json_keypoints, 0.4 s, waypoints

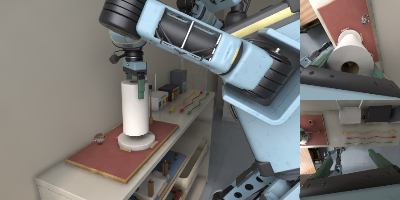R 324 -380 365, 0 0 -100, 0 -100 0, 110. L 448 51 221, 0 0 -100, 69 -72 0, 96. Base. Camera 168 808 446, 27 -91 -30, -96 -28 -1
{"right": {"points": [324.0, -380.4, 484.7, 324.0, -315.0, 364.9, 324.3, -445.0, 364.5]}, "left": {"points": [447.3, 51.2, 341.1, 487.9, 9.3, 221.4, 407.8, 92.7, 220.9]}, "base": [0.0, 0.0, 0.000]}

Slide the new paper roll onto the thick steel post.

{"right": {"points": [324.2, -379.4, 484.6, 324.1, -314.4, 364.6, 324.2, -444.4, 364.6]}, "left": {"points": [448.2, 51.1, 313.1, 485.9, 11.3, 193.0, 409.8, 90.7, 193.2]}, "base": [0.3, 0.2, 0.000]}
